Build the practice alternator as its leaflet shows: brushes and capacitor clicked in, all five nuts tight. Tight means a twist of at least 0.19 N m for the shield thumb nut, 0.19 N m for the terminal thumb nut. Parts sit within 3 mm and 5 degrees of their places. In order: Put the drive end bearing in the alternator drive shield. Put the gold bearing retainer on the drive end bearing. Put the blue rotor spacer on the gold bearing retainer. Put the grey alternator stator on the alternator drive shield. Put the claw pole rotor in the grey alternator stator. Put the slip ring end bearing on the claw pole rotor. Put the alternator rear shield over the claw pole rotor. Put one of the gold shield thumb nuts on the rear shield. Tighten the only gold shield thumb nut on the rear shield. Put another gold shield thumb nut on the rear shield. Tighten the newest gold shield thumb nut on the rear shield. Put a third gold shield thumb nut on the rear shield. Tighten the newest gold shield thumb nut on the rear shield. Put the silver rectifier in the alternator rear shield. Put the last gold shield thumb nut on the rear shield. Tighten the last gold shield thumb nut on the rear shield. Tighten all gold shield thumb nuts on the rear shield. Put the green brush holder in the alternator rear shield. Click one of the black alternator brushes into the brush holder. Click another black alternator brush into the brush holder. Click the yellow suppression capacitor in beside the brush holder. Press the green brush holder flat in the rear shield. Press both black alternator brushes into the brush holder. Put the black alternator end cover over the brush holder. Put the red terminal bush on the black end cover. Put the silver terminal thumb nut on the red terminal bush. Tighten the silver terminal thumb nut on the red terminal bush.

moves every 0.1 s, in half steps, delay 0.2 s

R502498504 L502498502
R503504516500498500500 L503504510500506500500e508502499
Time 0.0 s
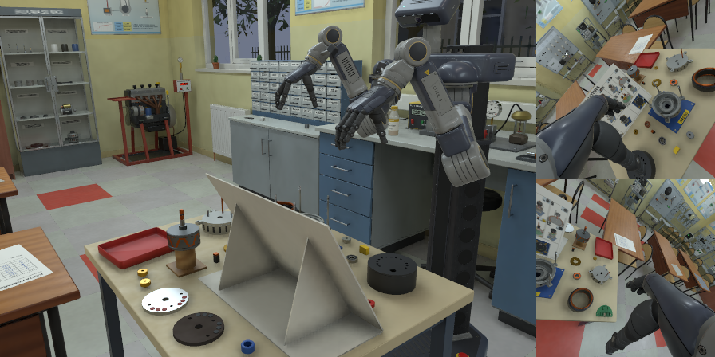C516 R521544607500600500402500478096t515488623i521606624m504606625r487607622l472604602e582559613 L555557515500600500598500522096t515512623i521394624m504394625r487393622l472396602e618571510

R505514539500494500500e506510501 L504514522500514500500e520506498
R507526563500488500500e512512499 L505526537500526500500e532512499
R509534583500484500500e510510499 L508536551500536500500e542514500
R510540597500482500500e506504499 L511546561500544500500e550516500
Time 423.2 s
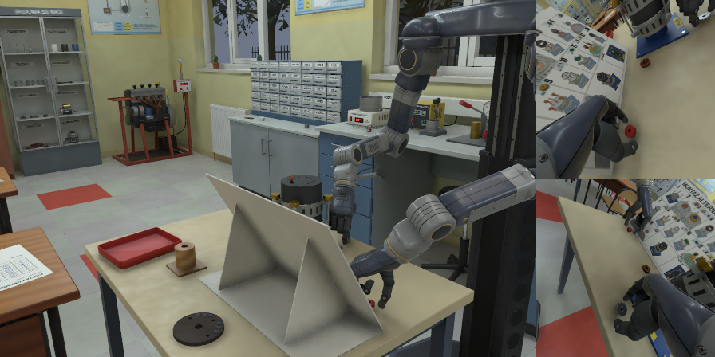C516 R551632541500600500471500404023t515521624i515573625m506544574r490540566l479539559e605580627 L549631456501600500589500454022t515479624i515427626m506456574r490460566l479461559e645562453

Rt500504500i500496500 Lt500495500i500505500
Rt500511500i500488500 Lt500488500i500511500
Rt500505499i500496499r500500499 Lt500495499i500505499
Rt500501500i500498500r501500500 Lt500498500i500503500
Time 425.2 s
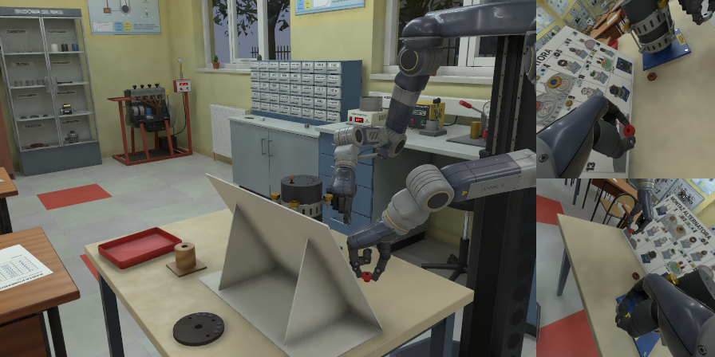C516 R551613541500600500470500404010t516529624i515564625m507544564r491541558l479541552e602579627 L547613459500600500589500454008t515470624i516438625m507456564r490459558l479459552e646556448

R464410527500492500500r500501499e418456523 L458446585500498500500r500499499
R451420536500488500500 L458448587500496500500
R438430541500486500500 L460450585
R430440546500484500500 L460450585e435470514
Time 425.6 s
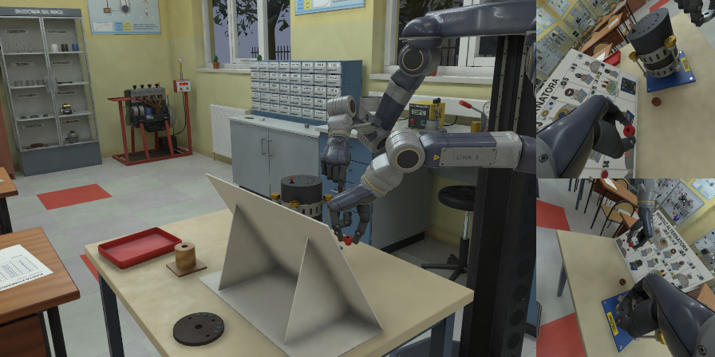C516 R546592544500600500474500403010t516529624i515564625m507545563r490542557l478542551e587574630 L539600476500600500589500455009t515470624i516438625m507455563r490458557l478458551e637551447

R427446550500484500500 L460450585500498500500e432466518
R425448552498484500500 L460450585e429466528
R425450550498484500500 L460450585500496502500e433468534
R430454548500484500500 L460450585e432466540
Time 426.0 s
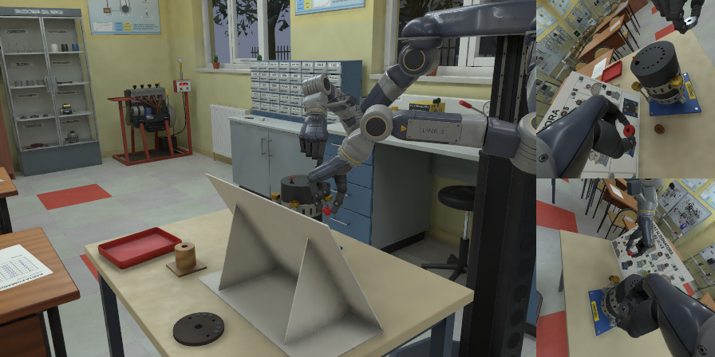C516 R529577555500600500487500401010t516529624i515564625m507545563r490542556l478542551e571559636 L529588497501600499590499457009t515470624i516438625m507455563r490458556l478458551e619543452

R436462545500486500500 L461450583e432464546
R451486534500488500500 L461450581502498500500e435462551
R466512523502492500500 L463452577
R483530513502496502500 L470462566500498502500
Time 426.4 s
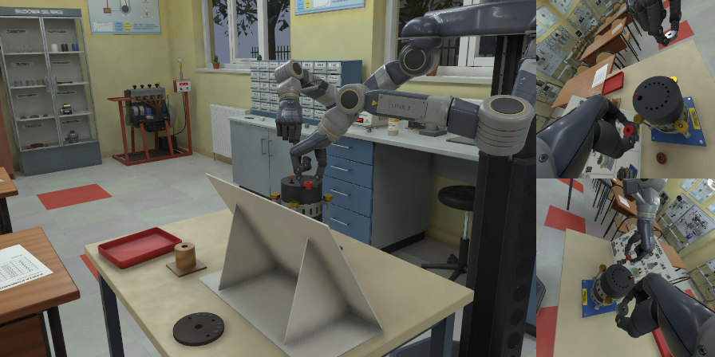C516 R514568566500600499498499400010t516529624i515564625m507545563r490542556l478542551e563550637 L519577515500600499591500459009t515470624i516438625m507455563r490458556l478458551e605535462

R496536504 L480476550500498502500
R504524498 L489500529
Rt499509498r500501499 L497518512
L502518502
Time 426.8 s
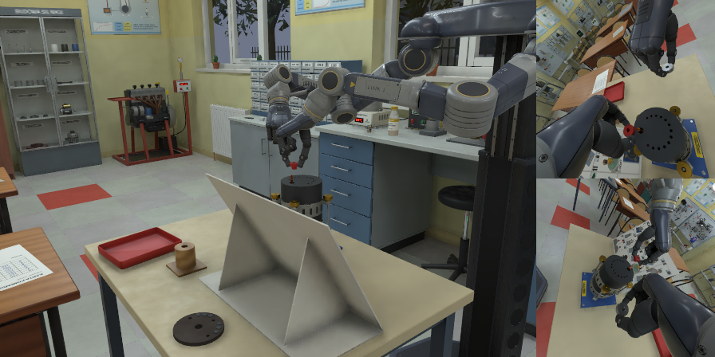C516 R510575568500600500502500400010t516529624i515564625m507545563r490542556l478542551e564552636 L513571529500600500592500460009t515470624i516438625m507455563r490458556l478458551e598531470

hold
hold
hold
hold
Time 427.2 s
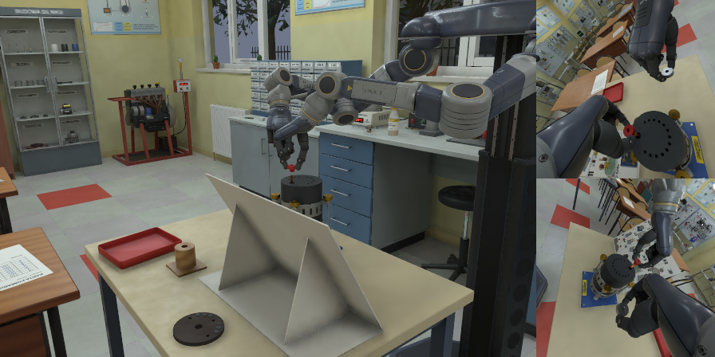C516 R510575568500600500501500400010t515529624i515564625m507545563r490543556l478542551e564552636 L512574529500600500592500460009t515470624i516438625m507455563r490458556l478458551e598532471

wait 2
L504500496
R504496498
L504498498
hold
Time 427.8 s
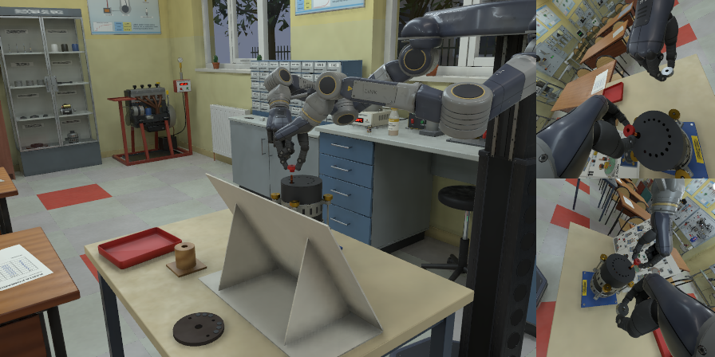C516 R510575568500600500501500400010t515529624i515564625m507545563r490543556l478542551e564552636 L512574529500600500592500460009t515470624i516438625m507455563r490458556l478458551e598532471

hold
L502502496504500498500
L501506494508500497500
L501508494
L502508496
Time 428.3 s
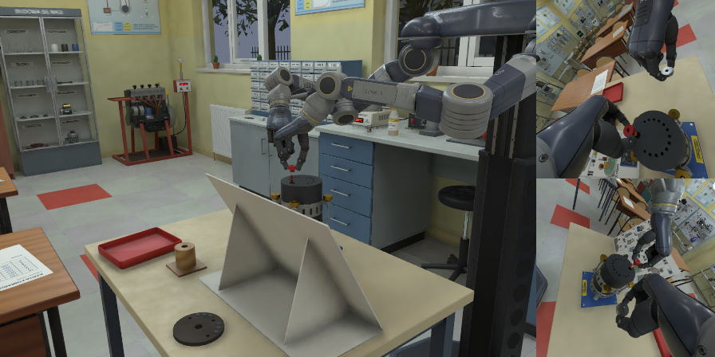C516 R510575568500600500501500400010t515529624i515564625m507545563r490543556l478542551e564552636 L512574529500600501592500460009t515470624i516438625m507455563r490458556l478458551e598533471

L502508500502500500500
L504510500
L504510500
L504510498
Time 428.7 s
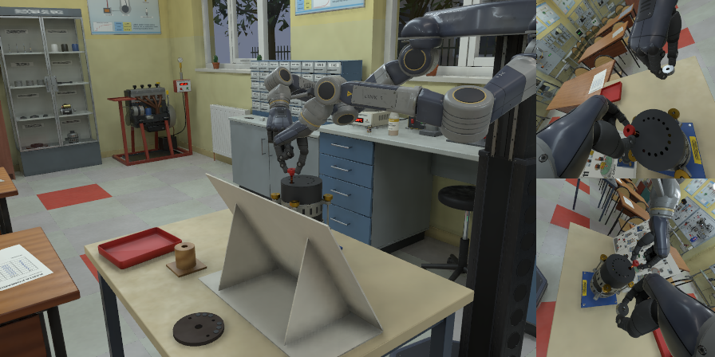C516 R510575568500600500501500400010t515529624i515564625m507545563r490543556l478542551e564552636 L512576528502600504592500460009t515470624i516438625m507455563r490458556l478458551e599534471

L504508498
L504508498
Rt501510497i502491498 L502508498
L502510500
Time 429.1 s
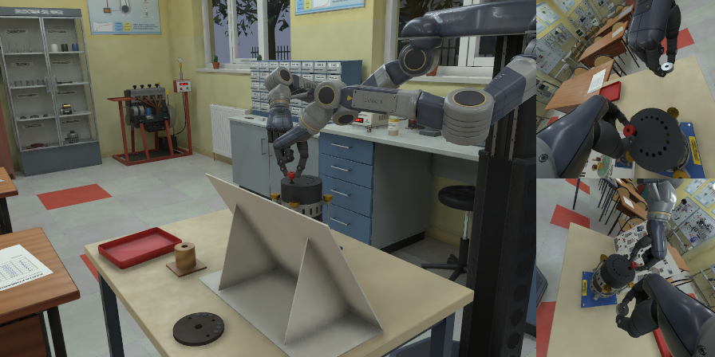C516 R510575568500600500501500400010t515529624i515564625m507545563r490543556l478542551e564552636 L512579529502600504592500460009t515470624i516438625m507455563r490458556l478458551e599536471

L504510500
Ri501489497 L504508498
L504508498
L504508498
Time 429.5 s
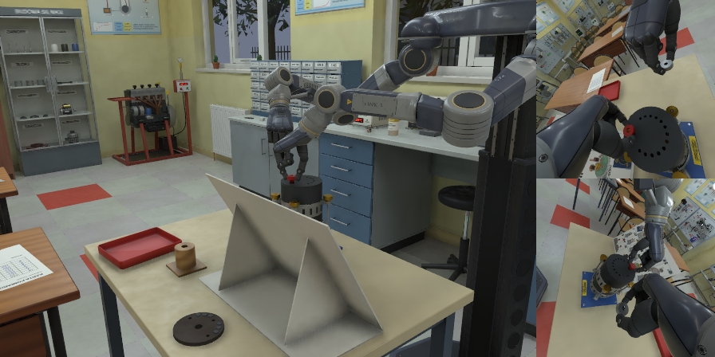C516 R510575568500600500501500400010t515530623i516564625m507545563r490543556l478542551e564552636 L512581529502600504592500460009t515470624i516438625m507455563r490458556l478458551e599537471

hold
L504502498
hold
hold
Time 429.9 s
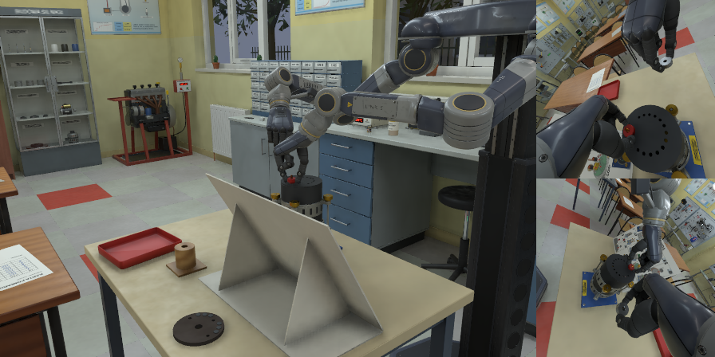C516 R510575568500600500501500400010t515530623i515564625m507545563r490543556l478542551e564552636 L512582529501600504592500460009t515470624i516438625m507455563r490458556l478458551e600538471

L502498498
hold
hold
hold
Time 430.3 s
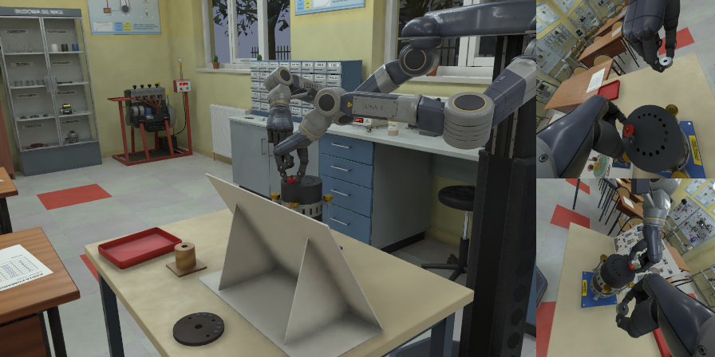C516 R510575568500600500501500400010t515530623i515564625m507545563r490543556l478542551e564552636 L512582528502600504592500460009t515470624i516438625m507455563r490458556l478458551e600538471

Li501508498r500499500
Lt501496499i501504499
Lt500501500i500499500r500501500
L504500500t500502500i500499500r500501500
Lt500503500i500497500
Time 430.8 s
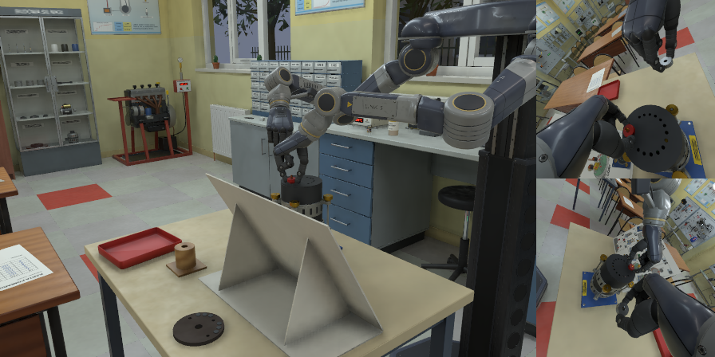C516 R510575568500600500501500400010t515530623i515564625m507545563r490543556l478542551e564552636 L512582528502600504592500460010t515471624i516437625m507455563r490458556l478458551e600538471

Lt500504500i500496500
Li500496500
Lt500501500i500496500
L502498498
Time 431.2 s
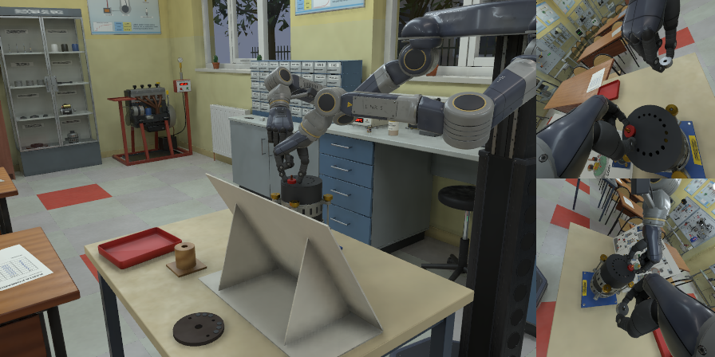C516 R510575568500600500501500400010t515530623i515564625m507545563r490543556l478542551e564552636 L512582529502600504592500460015t515475624i516434625m507455563r490458556l478458551e600538471

L504482496i499497500
R502498498 L508458495
R503496486500504500500 L524448480498502502500t500501500m500501505r500501502l500501503
R505494468500510500500 L543456462498504502500m500502507r500501506
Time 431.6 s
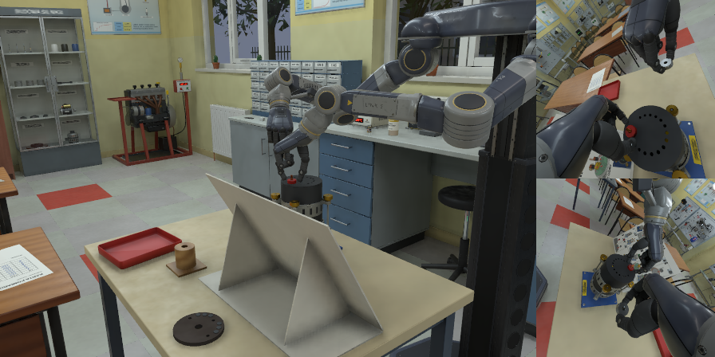C516 R510575568500600500501500400010t515530623i515564625m507545563r490543556l478542551e564552636 L512580528502600504592500460017t515475624i515431625m507455563r490458556l478458551e600537471

R507490444500516500500 L560470439498506502500m500502508l501503504e543502440
R509486424500522500500 L573484426498508500500m499500506l501501504e560510433
R510484413500526500500 L581492421498508500500r500500502l501501504e570516436
R508484408500528500500 L583494421498508500500r500500502e575518440
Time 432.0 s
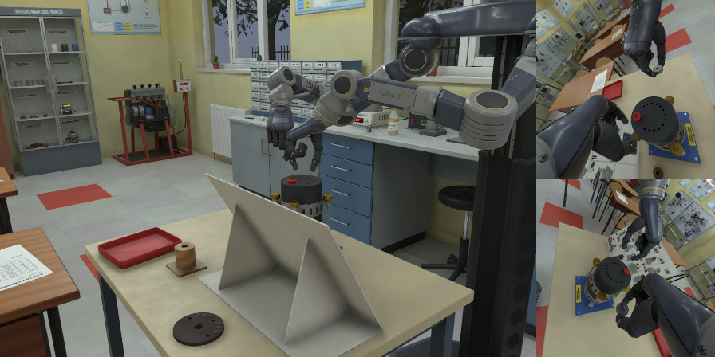C516 R510574557501600500490500401010t515530623i515564625m507545563r490543556l478542551e561552632 L524572516500600502590501457017t515476624i515430625m507457571r490459562l479461556e609537458

R508486410500528502500 L574498430496508500500m500500502r500500502l500500502e570516452
R507486414500526502500 L561502441r500500502e561514465
R506490428498522500500 L542512459498504498500r500500502l500500501
R505498444498518500500 L524526478
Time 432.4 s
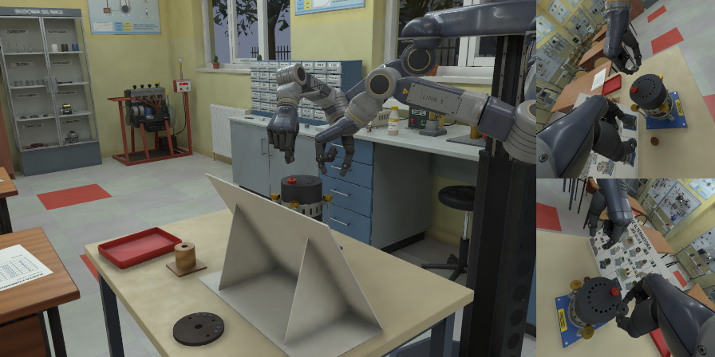C516 R511571540500600500472500404010t515530623i515564625m507545563r490543556l478542551e557551625 L538571502499600500588501452017t515476624i515430625m506457573r490459564l479461559e621540449

R503512466500512502500 L511526493
R501524484500506502500
R502522496
hold
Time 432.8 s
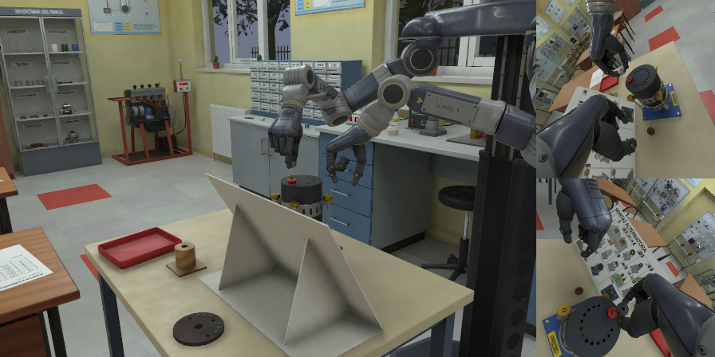C516 R512573529500600500461500408010t515530623i515564625m507545563r490543556l478542551e554550617 L542575498500600500587500451017t515476624i515430625m506457574r490459566l479461559e629544446

hold
hold
hold
hold
hold
